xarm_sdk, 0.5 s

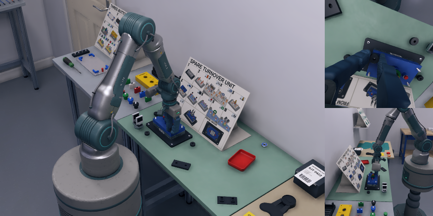R 466 21 928, 1 0 -100, 19 98 0, 23. Base. Camera -745 -1081 2218, 59 56 -58, 68 -74 -2
arm.set_servo_cartesian([466.3, 21.0, 927.7, 179.9, 0.4, 169.1])
arm.set_gripper_position(217)
base.move(0.0, 0.0, 0.0)

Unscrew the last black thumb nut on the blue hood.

arm.set_servo_cartesian([454.6, 15.5, 927.7, 179.8, -0.2, 237.4])
arm.set_gripper_position(3)
base.move(0.0, -0.1, 0.0)
